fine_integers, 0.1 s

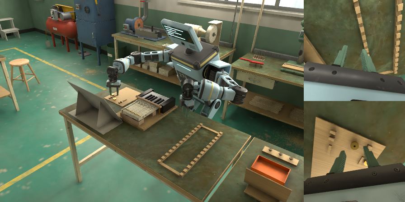R 630 -323 68, 0 0 -100, 79 -62 0, 47. L 442 357 172, 0 0 -100, 24 97 0, 37. Base. Camera 1375 1306 1032, -49 -71 -50, -83 56 1
63003,-32310,6798,-28243,-13721,-49,4686,44162,35661,17237,3837,31175,12,3661,0,0,0

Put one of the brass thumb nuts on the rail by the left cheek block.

63045,-32220,6350,-28244,-13730,-52,3886,44149,35674,17248,3837,31176,11,3661,21,13,-1
